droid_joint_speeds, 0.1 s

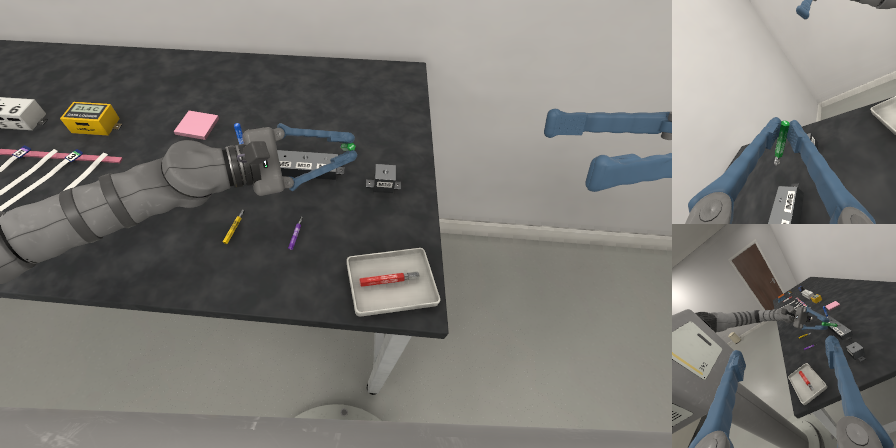R joints 14 38 24 119 -96 115 -57, 387 -248 295, 9 98 -19, 92 -15 -35, 124. L joints 46 48 -67 111 -53 15 -122, 533 0 145, 36 -93 -9, -66 -18 -73, 11. Camera 91 2 565, 56 2 -83, 3 -100 0

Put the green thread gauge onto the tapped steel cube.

[0.00, 0.00, 0.00, 0.00, 0.00, 0.00, 0.00, 0.00, 0.27, -0.17, -0.53, 0.19, 0.81, -1.30, 0.71, 1.00]
